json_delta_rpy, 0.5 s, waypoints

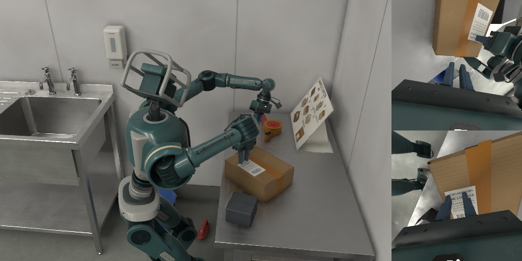R 426 59 131, 0 0 -100, 89 46 0, 26. L 517 187 233, -35 -22 -91, -81 -43 41, 13. Base. Camera -52 -1335 1174, 15 84 -52, 98 -19 -2

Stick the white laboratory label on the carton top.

{"right": {"position": {"x": -0.2, "y": 0.0, "z": -11.9}, "rotation": {"roll": 0.3, "pitch": -0.2, "yaw": -0.1}}, "left": {"position": {"x": 22.0, "y": -44.5, "z": -105.8}, "rotation": {"roll": -0.1, "pitch": -0.3, "yaw": 0.0}}}
